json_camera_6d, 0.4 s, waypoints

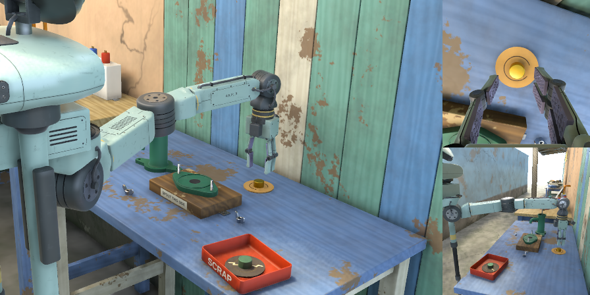R 114 49 1779, -4 94 34, 83 22 -51, 55. Base. Camera 727, 4 -94 -34
{"arm": {"position": [0.114, 0.049, 1.779], "rotation": [0.550, -0.266, 0.792, 0.834, 0.219, -0.506], "gripper": 0.055}, "base": [0.000, 0.000, 0.000]}

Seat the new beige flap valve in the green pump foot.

{"arm": {"position": [0.114, 0.094, 1.795], "rotation": [0.551, -0.271, 0.789, 0.834, 0.227, -0.504], "gripper": 0.048}, "base": [0.000, 0.000, 0.000]}
